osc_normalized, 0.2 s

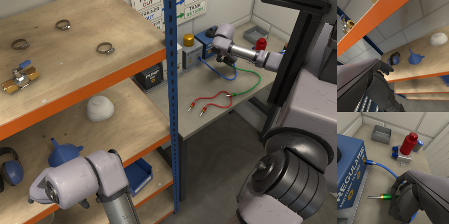R 406 -576 46, 39 9 -92, -71 -61 -36, 0, tips 14 37 108, 22 56 109, 5 45 62, -12 43 55, -28 41 50. L 486 386 347, 0 0 -100, -100 0 0, 96, tips 15 12 123, 26 -105 124, 5 -106 125, -16 -106 122, -40 -102 103. Base. Camera 117 501 996, 31 -55 -78, -89 -46 -4

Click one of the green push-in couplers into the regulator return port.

[0.081, -0.034, -0.020, -0.002, 0.026, -0.104, 1.00, 0.000, 0.000, 0.000, 0.000, 0.000, 0.000, 0.000, 0.000, 0.000, 0.000, 0.000, 0.000, 0.000, 0.000, 0.000, 0.000, 0.000, 0.000, 0.000, 0.000, 0.000, -1.00, 0.000, 0.000, 0.000, 0.000, 0.000, 0.000, 0.000, 0.000, 0.000, 0.000, 0.000, 0.000, 0.000, 0.000, 0.000, 0.000, 0.000, 0.000]
